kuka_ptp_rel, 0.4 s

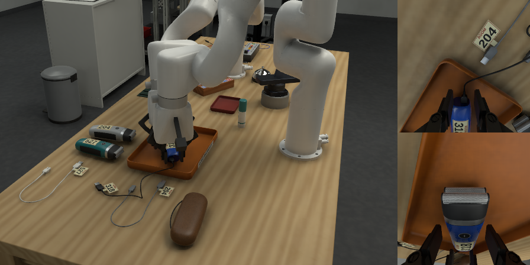R joints 64 50 -12 81 35 37 121, 446 260 42, 0 35 -94, -100 0 0, 72. L joints -25 4 21 145 0 31 87, 451 349 55, 0 -3 -100, 100 1 0, 36. Camera 629 1288 632, -23 -85 -47, -97 25 2

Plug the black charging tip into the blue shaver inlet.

R: PTP_REL {A1 0.58, A2 -8.78, A3 -2.07, A4 4.73, A5 -2.20, A6 4.26, A7 0.97}
L: PTP_REL {A1 -1.23, A2 -9.01, A3 -1.64, A4 -3.08, A5 4.32, A6 11.75, A7 -5.96}
